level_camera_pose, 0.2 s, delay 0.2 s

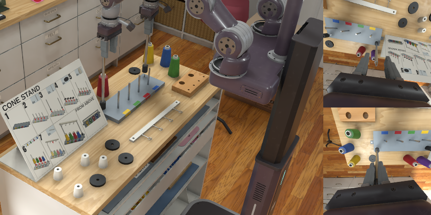R 26 941 1886, 0 100 1, -37 0 -93, 11. L -126 899 1591, -1 100 0, -52 -1 -85, 44. Base. Camera 1188, 5 59 81, 100 -9 0
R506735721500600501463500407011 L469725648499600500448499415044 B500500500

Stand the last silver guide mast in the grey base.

R506739721500600501463500407000
